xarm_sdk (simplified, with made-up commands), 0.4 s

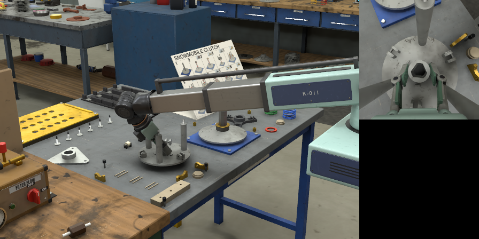R 739 115 53, -23 -52 -82, -92 40 0, 47. Base. Camera -334 1342 795, 59 -72 -36, -78 -62 -2
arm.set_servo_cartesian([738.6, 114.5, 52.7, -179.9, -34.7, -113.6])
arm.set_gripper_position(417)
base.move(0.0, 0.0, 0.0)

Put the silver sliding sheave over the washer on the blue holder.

arm.set_servo_cartesian([733.1, 92.8, 134.2, -179.3, -34.4, -113.5])
arm.set_gripper_position(330)
base.move(0.0, -0.1, 0.0)
